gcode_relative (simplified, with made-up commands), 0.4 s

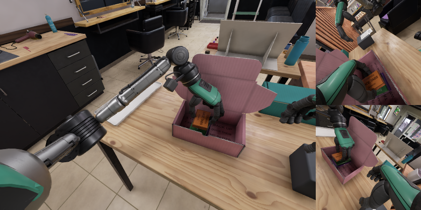R 450 -179 154, -5 17 -98, 95 32 1, 63, tips 15 8 124, 21 85 125, 4 86 125, -12 86 121, -27 88 109. L 504 28 77, 0 0 -100, 5 100 0, 44, tips 15 -14 124, 24 -72 126, 7 -72 125, -10 -43 56, -22 -41 51. Base. Head 22 33. Camera 159 32 436, 67 31 -67, 37 -93 -7

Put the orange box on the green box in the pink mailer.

T2 G91 G1 X0.6 Y-1.5 Z-23.6 A0.0 B0.0 C0.0 S28.7
